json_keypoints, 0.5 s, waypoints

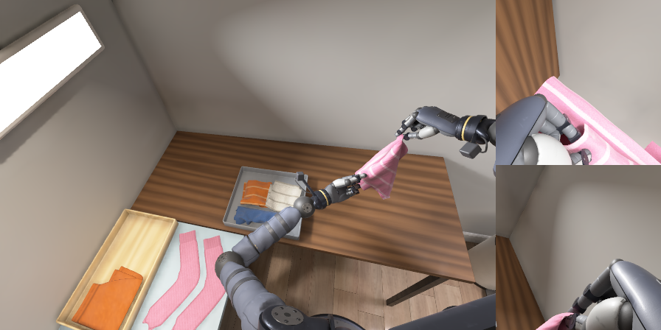R 623 -39 415, 23 43 -87, 63 62 47, 0, tips 15 42 125, 17 52 126, 6 45 63, -10 43 56, -22 41 51. L 576 30 262, 18 -82 55, -70 28 65, 0, tips 17 -41 123, 17 -55 124, 6 -45 63, -10 -43 56, -22 -42 51. Base. Camera 54 213 972, 58 24 -78, 21 -97 -14
{"right": {"points": [595.7, -91.3, 520.3, 616.5, -45.7, 410.8, 629.0, -33.2, 420.2], "thumb": [14.9, 42.0, 124.6], "index": [17.0, 51.5, 125.7], "middle": [6.5, 44.9, 62.7], "ring": [-9.7, 42.6, 56.0], "little": [-21.8, 41.5, 50.9]}, "left": {"points": [554.7, 128.5, 196.5, 569.1, 33.3, 268.8, 583.1, 27.6, 255.8], "thumb": [16.6, -41.2, 122.9], "index": [16.6, -55.1, 124.5], "middle": [6.4, -44.6, 63.2], "ring": [-10.4, -42.9, 55.9], "little": [-22.0, -41.6, 51.0]}, "base": [0.0, 0.0, 0.000]}

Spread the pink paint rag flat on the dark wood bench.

{"right": {"points": [590.9, -110.4, 507.6, 613.7, -67.7, 397.3, 627.9, -56.9, 406.3], "thumb": [19.0, 73.3, 108.4], "index": [22.7, 19.5, 107.9], "middle": [6.5, 44.2, 63.3], "ring": [-10.2, 42.2, 56.1], "little": [-21.4, 41.2, 51.0]}, "left": {"points": [558.6, 144.5, 217.6, 570.3, 36.8, 270.2, 587.4, 35.5, 259.9], "thumb": [18.8, -66.8, 110.6], "index": [21.4, -29.7, 110.9], "middle": [6.4, -44.7, 63.1], "ring": [-10.7, -43.2, 55.7], "little": [-21.5, -41.5, 51.2]}}
